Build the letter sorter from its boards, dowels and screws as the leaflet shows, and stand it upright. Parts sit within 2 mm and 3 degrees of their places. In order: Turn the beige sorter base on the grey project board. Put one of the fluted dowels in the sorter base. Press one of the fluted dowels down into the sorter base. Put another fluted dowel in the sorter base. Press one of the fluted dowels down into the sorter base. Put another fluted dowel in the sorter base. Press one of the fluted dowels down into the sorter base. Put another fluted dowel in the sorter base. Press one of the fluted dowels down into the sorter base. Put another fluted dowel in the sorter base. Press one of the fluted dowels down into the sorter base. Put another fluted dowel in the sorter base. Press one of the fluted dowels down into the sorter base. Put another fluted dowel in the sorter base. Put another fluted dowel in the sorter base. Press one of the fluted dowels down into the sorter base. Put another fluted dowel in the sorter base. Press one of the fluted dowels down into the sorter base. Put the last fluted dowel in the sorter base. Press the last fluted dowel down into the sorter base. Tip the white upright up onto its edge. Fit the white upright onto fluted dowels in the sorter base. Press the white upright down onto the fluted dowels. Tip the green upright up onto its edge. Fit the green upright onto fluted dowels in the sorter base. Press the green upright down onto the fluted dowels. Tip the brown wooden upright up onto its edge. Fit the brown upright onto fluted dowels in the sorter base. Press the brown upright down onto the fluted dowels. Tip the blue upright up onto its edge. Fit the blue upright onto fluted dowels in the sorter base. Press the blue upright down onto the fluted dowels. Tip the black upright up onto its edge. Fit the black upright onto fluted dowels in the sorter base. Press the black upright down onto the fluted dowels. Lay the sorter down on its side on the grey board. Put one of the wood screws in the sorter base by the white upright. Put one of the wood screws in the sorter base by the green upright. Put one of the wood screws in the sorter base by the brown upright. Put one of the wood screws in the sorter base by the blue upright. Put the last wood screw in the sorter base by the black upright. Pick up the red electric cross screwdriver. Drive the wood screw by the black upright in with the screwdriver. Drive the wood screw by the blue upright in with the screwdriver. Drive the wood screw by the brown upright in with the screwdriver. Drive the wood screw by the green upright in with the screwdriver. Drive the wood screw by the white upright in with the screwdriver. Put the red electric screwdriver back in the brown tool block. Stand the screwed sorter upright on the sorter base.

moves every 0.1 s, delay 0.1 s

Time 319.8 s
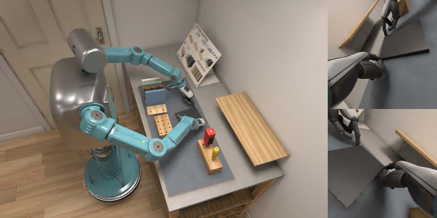C551 R547799454495599513587498549000t533578594i527610621m506540564e485735380 L535798507499600501413499550000t533422594i527393622m505460564e452727545

R499498503i503500500 L500498497
R498493502 L500493497500500500500i503495498
R498486502501499500500i504501500 L499486497
R497480502 L499479497i504494497
R497476502 L498475497i504493497e500483509
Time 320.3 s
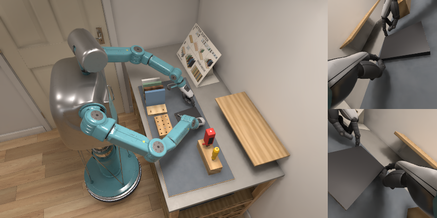C551 R547796454495599513587498549000t533578594i527609622m506540564e485735379 L535796507499600501413499549000t533422594i527394623m505460564e452725546

R496474502i505502499 L498474496
R495474501 L497474496
R493475501e503487491 L494474495i503492497
R491475500i506502499 L493475494
R489476500 L491476494i503491497
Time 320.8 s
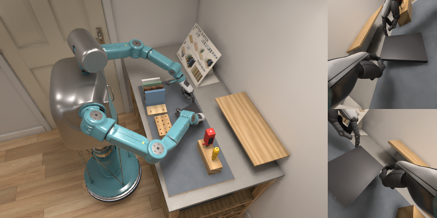C551 R546784453496599513587497548000t533578594i527610622m506540564e486729374 L533783506499600501413499549000t533422594i528393622m505460564e451718551

R487477499i506502498 L489477493i503491496
R485479499i506502498 L488478492i503491496
R484481498i506501499 L486480491i504491496e494486510
R482482497 L483482490e494486510
R479484496i507500499 L481483489i504491496
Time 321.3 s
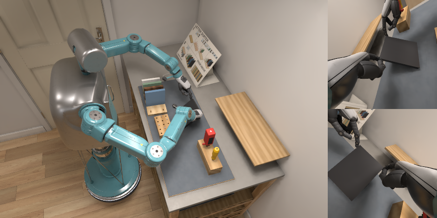C551 R540773451496599513588498548000t533578594i528611621m506540564e485725368 L527773504499600501413499549000t533422594i528391622m505460564e448711557

R476486495 L479485488i504491496
R475488495 L478488487
R474491495i507499500 L477490487
R473494495 L476492487
R473496495 L476494487
